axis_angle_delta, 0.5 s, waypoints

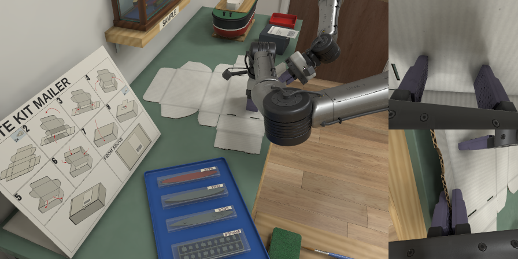R 441 108 839, 55 48 -68, 66 25 71, 3. L 480 233 815, 0 0 -100, 28 -96 0, 65. Base. Camera 158 1059 1451, 42 -62 -66, -82 -57 0

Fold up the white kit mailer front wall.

right position: -0.1 0.0 -0.1; rotation: 0.28 0.67 -0.68 0.6; gripper: 0.3
left position: -0.3 -0.1 1.9; rotation: -0.57 0.82 0.09 0.4; gripper: 2.5
base: 0.0 0.0 0.0
